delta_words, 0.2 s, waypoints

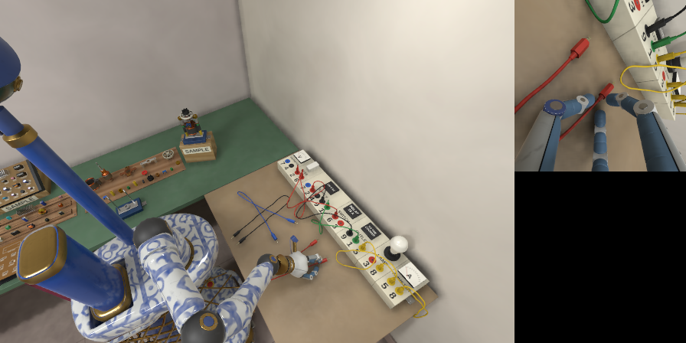R 125 1031 377, 70 67 25, 60 -37 -71, 21, tips 0 -18 147, 16 9 147, -16 9 147. Base. Camera 1052, -8 76 64, 99 10 0

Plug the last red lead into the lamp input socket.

R down 6 close 12t500507500i495497500m506497500 B500500500
